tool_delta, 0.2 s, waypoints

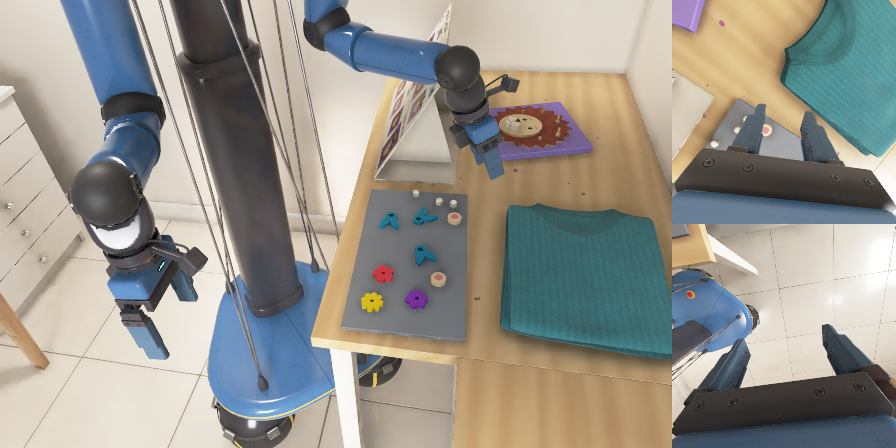R -277 590 471, 8 100 -6, -17 -5 -98, 94. L 250 639 859, 35 94 3, 25 -6 -97, 46. Base. Camera 794, -5 67 74, 100 8 0

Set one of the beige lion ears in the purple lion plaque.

R500500500 L417565499476508553500 B500500500
